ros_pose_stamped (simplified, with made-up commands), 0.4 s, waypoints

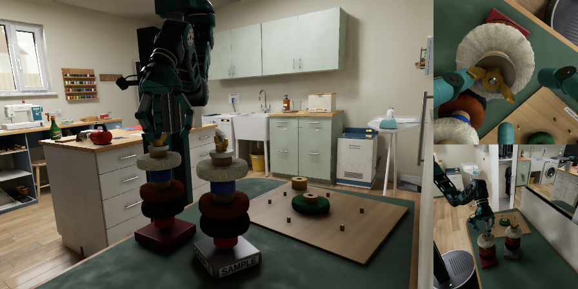R 219 -534 264, 0 0 -100, 21 98 0, 72, tips 0 -43 152, 38 22 152, -39 22 153. Base. Camera 584 -1090 352, -38 91 -18, 93 38 -5
pose: {position: {x: 0.2186, y: -0.5335, z: 0.2642}, orientation: {x: -0.105, y: -0.995, z: 0.001, w: 0.001}}
gripper: {position: 0.0717}
thumb: {thumb_x: 0.0000, thumb_y: -0.0433, thumb_z: 0.1523}
index: {index_x: 0.0384, index_y: 0.0222, index_z: 0.1525}
middle: {middle_x: -0.0389, middle_y: 0.0224, middle_z: 0.1527}
base: {forward: 0.0000, left: 0.0000, turn_left: 0.000}

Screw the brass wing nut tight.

pose: {position: {x: 0.2194, y: -0.5467, z: 0.2626}, orientation: {x: -0.104, y: -0.995, z: 0.001, w: 0.001}}
gripper: {position: 0.0738}
thumb: {thumb_x: 0.0000, thumb_y: -0.0461, thumb_z: 0.1523}
index: {index_x: 0.0381, index_y: 0.0225, index_z: 0.1525}
middle: {middle_x: -0.0381, middle_y: 0.0218, middle_z: 0.1524}
base: {forward: 0.0000, left: 0.0000, turn_left: -0.001}
